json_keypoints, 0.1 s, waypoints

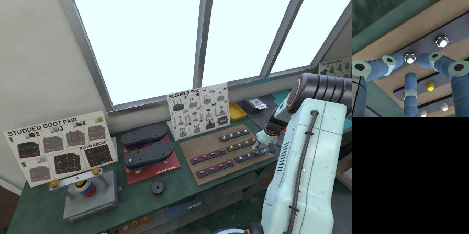R 340 -427 61, 0 1 -100, 87 48 1, 23, tips 0 -20 147, 17 10 146, -17 10 146. Base. Camera 47 180 767, 69 -26 -68, -35 -94 0
{"arm": {"points": [339.8, -428.6, 181.3, 321.3, -437.8, 61.1, 359.0, -416.8, 61.5], "thumb": [0.0, -19.7, 146.9], "index": [16.9, 9.8, 146.5], "middle": [-16.7, 10.1, 146.2]}, "base": [0.0, 0.0, 0.000]}

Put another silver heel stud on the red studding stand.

{"arm": {"points": [341.0, -430.4, 175.7, 322.6, -440.8, 55.6, 360.4, -419.7, 55.8], "thumb": [0.0, -19.1, 147.0], "index": [17.1, 10.0, 146.6], "middle": [-16.9, 10.2, 146.2]}, "base": [0.5, 0.4, 0.000]}
